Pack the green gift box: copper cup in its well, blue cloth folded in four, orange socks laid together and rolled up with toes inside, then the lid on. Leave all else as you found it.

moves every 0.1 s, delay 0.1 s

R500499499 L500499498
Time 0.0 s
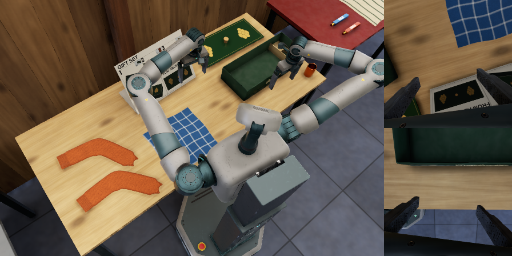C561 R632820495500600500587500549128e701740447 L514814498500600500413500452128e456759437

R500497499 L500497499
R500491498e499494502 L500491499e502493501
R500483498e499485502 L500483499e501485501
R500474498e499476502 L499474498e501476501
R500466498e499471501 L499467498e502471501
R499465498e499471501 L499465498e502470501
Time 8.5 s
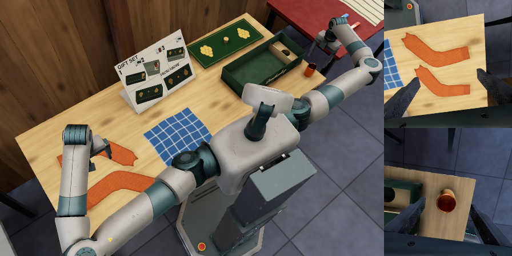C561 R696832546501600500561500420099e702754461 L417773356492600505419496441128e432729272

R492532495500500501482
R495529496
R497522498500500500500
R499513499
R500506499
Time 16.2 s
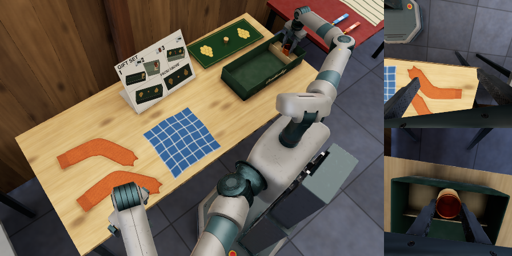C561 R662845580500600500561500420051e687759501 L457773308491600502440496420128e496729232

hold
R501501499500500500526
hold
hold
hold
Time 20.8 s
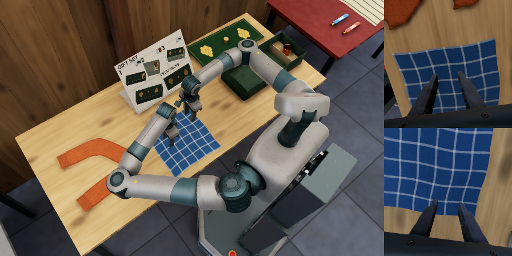C561 R511840453500600500442500581045e579772503 L484841417500600500442500581045e445784343

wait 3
R502499500 L502499500
hold
hold
L501498500
R501499500
hold
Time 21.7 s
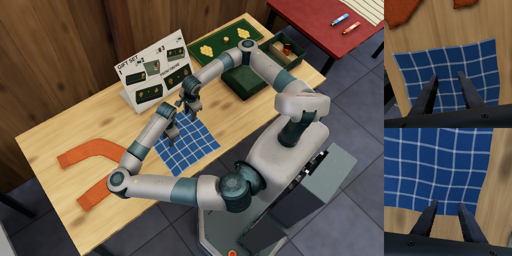C561 R511840453500600500442500582045e579773503 L484840417500600500442500581045e445784343

hold
R505505495 L501506500
R508512490 L501514499
R514522482500499500500 L501524499
R517529477 L500531499
R519534474499499501500 L500536499
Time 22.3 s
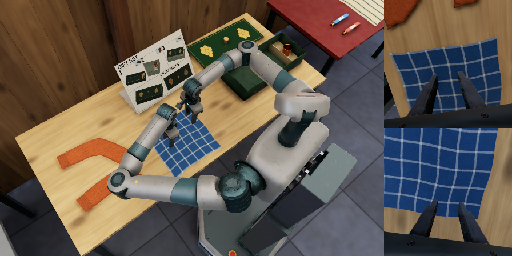C561 R513843451500600500442500581045e579775503 L484844417500600500442500581045e446786343

R518536476e502524494 L500537499501499500500
R514533482 L501532500
R509528489 L501525499
R504521495 L501518500
R502515498 L501513500
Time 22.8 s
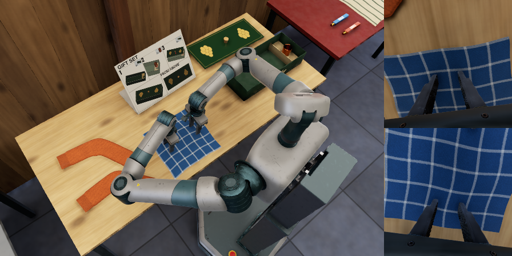C561 R518857443499600500441500581045e580784501 L484857417500600500441500581045e448793340

R501509499 L501508500
hold
R501502500
hold
R501502500500500500490 L501502500500500500490
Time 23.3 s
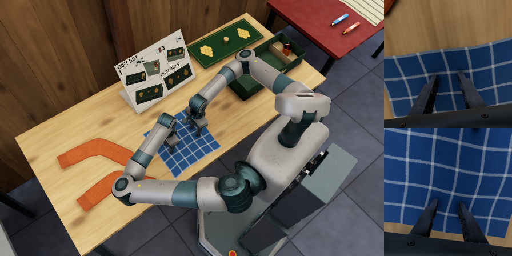C561 R518860442499600500441500581045e581786500 L484860417500600500441500581045e449795340

R501502500500500500490
R501502500500500500495 L501502499500500500497
hold
hold
hold
R501502500500500500490 L501502499500500500490
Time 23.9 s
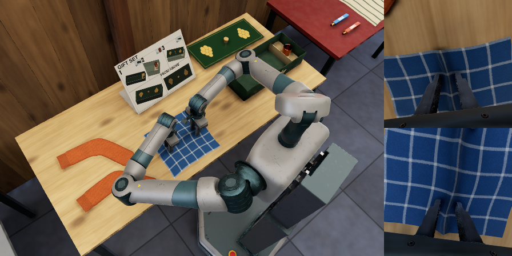C561 R519860442499600500441500581033e581786500 L484860417500600500441500581032e449795340

hold
R501502500500500500497
hold
R501502500500500500490 L501502500500500500490
hold
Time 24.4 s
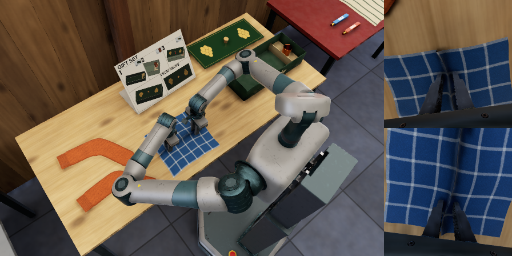C561 R518860442499600500441500581021e581786500 L484860417500600500442500581022e449795340

L501502500500500500497
hold
R501502500500500500494 L501502499500500500495
R501502500500500500494 L501502499500500500495
hold
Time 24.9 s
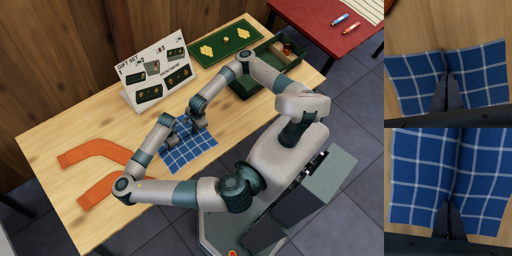C561 R519860442499600500441500581003e580786500 L484860417500600500442500581002e449795340

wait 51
R503493498 L503493497
R504482496 L505482495
R507467492 L507467491
R510455488 L510455488
R513450484 L512450484
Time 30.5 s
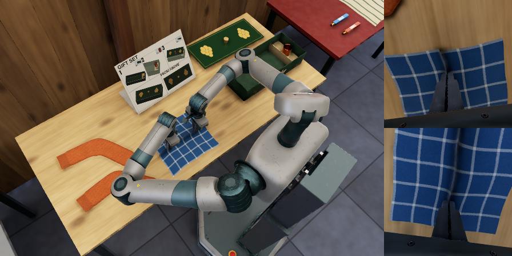C561 R519856441500600500441500581002e580784501 L485856416500600500442500581002e448793340

R515449481 L515449481e491474499
R517451478 L517451478e488464497
R520453476 L519452475e488460497
R522454473 L522455472
R523457472 L522457471e492464497
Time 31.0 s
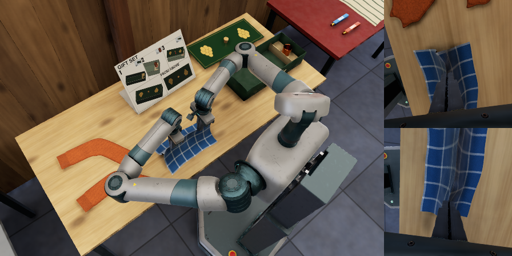C561 R525837434499600500441499581002e576774501 L490837409500600501442499581002e444781339

R520464475 L520464474e492463496
R515475482499500499500 L514474481498500499500e494470498
R503497497495500495500 L503497497494500496500
R492519513490500492500 L492519513489500492500
R482535526486500489500 L483535525485500489500
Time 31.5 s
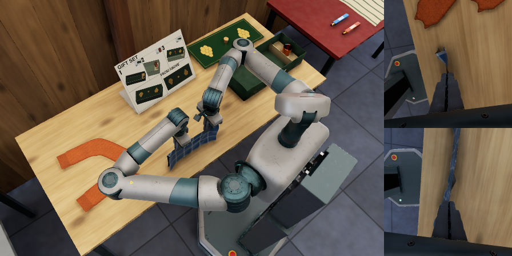C561 R531824425500600499441501581002e571767500 L496825400501600499442501581002e441769338

R478541532484500488500 L478541532484500488500
R476542535483500488500 L476541534484500488500
R475540535483500489500 L475540534484500488500
R474539536483500489500 L474539535484500488500
R473538537484500489500 L473538536485500488500e518508555
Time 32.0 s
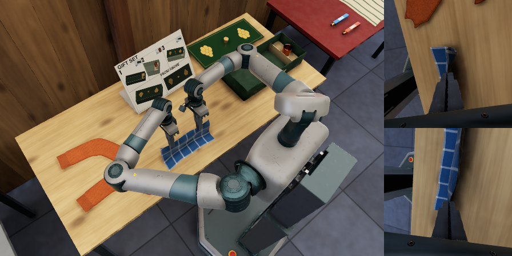C561 R522839437516596478443528578002e580779502 L488839412516596478444528578002e445777349

R473537538487500491500 L472537537488500491500e520505556
R473535537491500493500 L472535537491500494500e522504553
R478530531 L476529532
R483523524 L482522524
R490514515 L489513514
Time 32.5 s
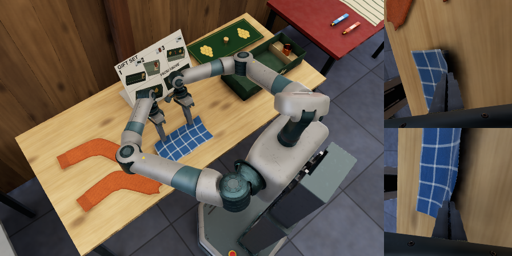C561 R512854452528588461448548571002e576787497 L478854427529588461449548571002e453781369

hold
hold
hold
L500500500
hold
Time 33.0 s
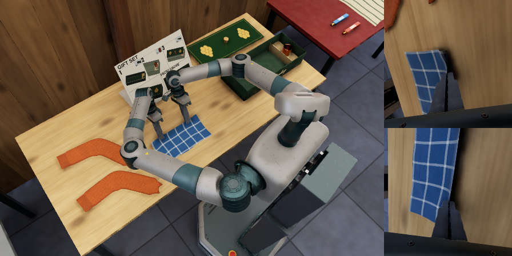C561 R509857456528588461448548571002e574788495 L475857430528588461449548571002e455782373

R500499499500500500520 L500499500500500500520
R499498501 L499498501
R498498502 L499498502
L499498502
hold
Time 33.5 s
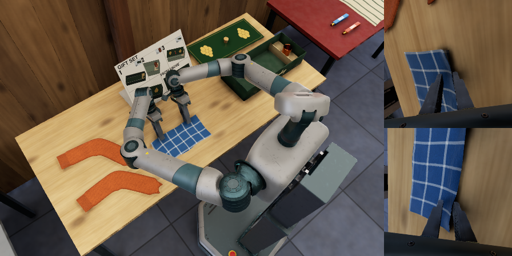C561 R509857456528588461448548571022e574788495 L474857431528588461449548571022e455782373

hold
hold
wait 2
R495497507 L495498507
R489495515 L489495515
R484490522 L484490523
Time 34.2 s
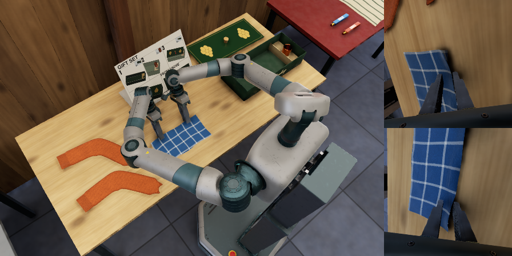C561 R508857458528588461448548571022e573788495 L473857432528588461449548571022e456781374

R482484525 L482484525
R484469523 L484469523
R487457518501501500500e487472500 L487456516e505468520
R492462506504506499500e493475503 L492454500502500502500e491464499
R497475494508513498507 L495461480503500503500e479469477
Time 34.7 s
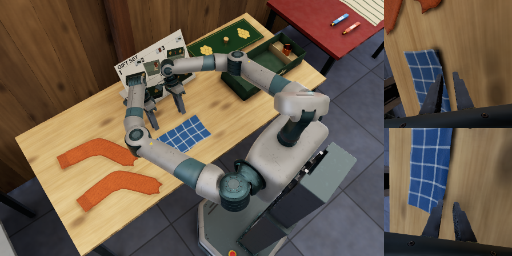C561 R501847466528588461449548571022e568782494 L467847441528588461449548571022e459776383

R500488482513522496500 L497464460505500504500e468475450
R500494474516529495508 L498463445507500504500e463476431
R500496469518535495500 L498459436508500505500
R501496468518537496508 L499457431508500505500
R501496468518539497500 L499456430507500505500
